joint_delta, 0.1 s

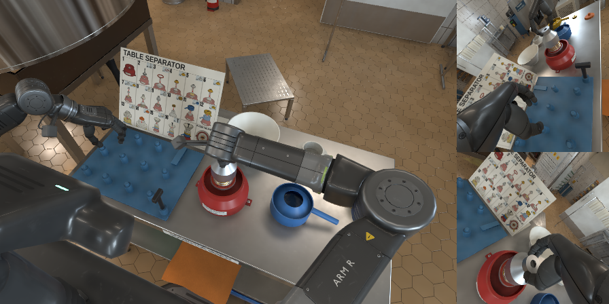R joints 108 26 -100 112 64 -69 73, 471 -4 201, 2 -2 -100, 94 35 1, 33, tips 14 23 124, 24 70 125, 6 72 126, -10 43 56, -22 42 51. L joints 25 82 -11 118 97 -66 -16, 398 333 195, 1 0 -100, -71 70 0, 42, tips 15 -18 125, 23 -75 126, 6 -75 125, -10 -40 66, -22 -39 59. Torso joints 257. Base. Camera 62 -188 810, 56 23 -79, 39 -92 1

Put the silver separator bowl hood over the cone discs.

R479500487503469509513485t500514497i499494499m500491498r500500500l500500500 L500498499499499500500500t500500499i500500500m500500500r500500500l501500499 B500500500
